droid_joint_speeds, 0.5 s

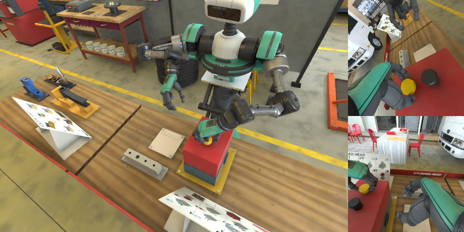R joints 87 55 -67 126 60 -75 96, 490 -73 1119, 14 52 -84, 97 -26 0, 46, tips 15 16 124, 24 77 125, 6 77 125, -10 40 66, -21 39 59. L joints 71 27 -40 77 80 -91 -41, 570 103 1055, 3 2 -100, -21 98 1, 45, tips 15 -17 124, 24 -77 125, 6 -76 125, -10 -41 63, -21 -39 57. Torso joints 274. Base. Camera 963 234 1647, -55 -40 -73, -49 86 -10

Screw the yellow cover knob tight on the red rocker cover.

[0.00, 0.00, 0.00, 0.00, 0.00, 0.00, 0.00, 0.52, 0.000, 0.000, 0.000, 0.000, 0.000, 0.000, 0.000, 0.000, 0.000, 0.000, 0.000, 0.000, 0.000, 0.000, 0.000, 0.09, -0.08, 0.00, -0.27, 0.02, -0.03, -0.13, 0.53, 0.000, 0.000, 0.000, 0.000, 0.000, 0.000, 0.000, 0.000, 0.000, 0.000, 0.000, 0.000, 0.000, -0.001, 0.003, 0.000, 0.000, 0.000, 0.000]
